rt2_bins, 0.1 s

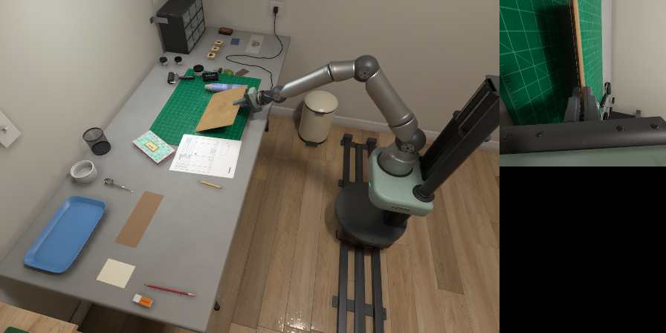R 832 -65 87, 90 0 -43, 43 0 90, 3. Base. Camera 533 963 973, 13 -60 -79, -97 -23 1

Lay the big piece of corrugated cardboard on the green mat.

0 128 128 127 128 131 128 215 128 128 128
